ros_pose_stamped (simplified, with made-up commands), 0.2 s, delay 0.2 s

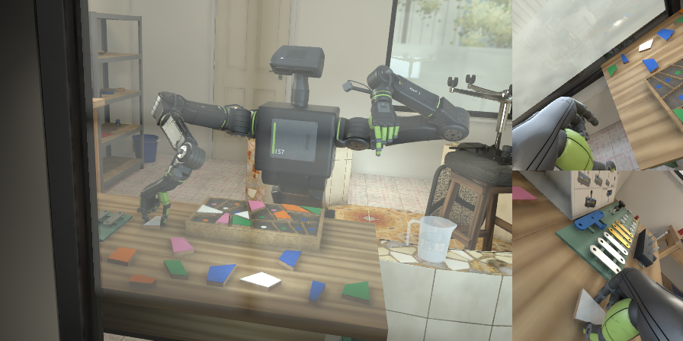R 548 -320 16, 0 0 -100, 18 -98 0, 18, tips 15 22 125, 15 67 126, 7 44 74, -10 40 66, -21 39 60. L 324 284 244, 0 1 -100, -98 -21 0, 39, tips 15 -10 124, 14 -84 125, 6 -44 74, -10 -40 66, -22 -39 59. Base. Camera 1759 273 559, -93 -23 -28, -25 97 5
right_pose: {position: {x: 0.5482, y: -0.3201, z: 0.0162}, orientation: {x: 0.996, y: 0.088, z: 0.000, w: 0.000}}
right_gripper: {position: 0.0185}
right_thumb: {thumb_x: 0.0153, thumb_y: 0.0221, thumb_z: 0.1249}
right_index: {index_x: 0.0152, index_y: 0.0675, index_z: 0.1263}
right_middle: {middle_x: 0.0065, middle_y: 0.0436, middle_z: 0.0737}
right_ring: {ring_x: -0.0103, ring_y: 0.0403, ring_z: 0.0663}
right_little: {little_x: -0.0212, little_y: 0.0387, little_z: 0.0596}
left_pose: {position: {x: 0.3241, y: 0.2836, z: 0.2445}, orientation: {x: -0.778, y: 0.628, z: 0.003, w: 0.002}}
left_gripper: {position: 0.0392}
left_thumb: {thumb_x: 0.0149, thumb_y: -0.0095, thumb_z: 0.1243}
left_index: {index_x: 0.0144, index_y: -0.0839, index_z: 0.1255}
left_middle: {middle_x: 0.0064, middle_y: -0.0435, middle_z: 0.0740}
left_ring: {ring_x: -0.0099, ring_y: -0.0401, ring_z: 0.0660}
left_little: {little_x: -0.0218, little_y: -0.0394, little_z: 0.0591}
base: {forward: 0.0000, left: 0.0000, turn_left: 0.000}

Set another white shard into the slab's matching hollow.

right_pose: {position: {x: 0.5482, y: -0.3194, z: 0.0180}, orientation: {x: 0.996, y: 0.088, z: 0.000, w: 0.000}}
right_gripper: {position: 0.0020}
right_thumb: {thumb_x: 0.0161, thumb_y: 0.0353, thumb_z: 0.1217}
right_index: {index_x: 0.0170, index_y: 0.0552, index_z: 0.1224}
right_middle: {middle_x: 0.0065, middle_y: 0.0436, middle_z: 0.0707}
right_ring: {ring_x: -0.0102, ring_y: 0.0402, ring_z: 0.0623}
right_little: {little_x: -0.0202, little_y: 0.0388, little_z: 0.0565}
left_pose: {position: {x: 0.3243, y: 0.2834, z: 0.2445}, orientation: {x: -0.778, y: 0.628, z: 0.003, w: 0.003}}
left_thumb: {thumb_x: 0.0148, thumb_y: -0.0096, thumb_z: 0.1243}
left_index: {index_x: 0.0145, index_y: -0.0841, index_z: 0.1255}
left_middle: {middle_x: 0.0064, middle_y: -0.0435, middle_z: 0.0741}
left_ring: {ring_x: -0.0100, ring_y: -0.0402, ring_z: 0.0657}
left_little: {little_x: -0.0216, little_y: -0.0393, little_z: 0.0592}
base: {forward: -0.0001, left: 0.0001, turn_left: 0.000}
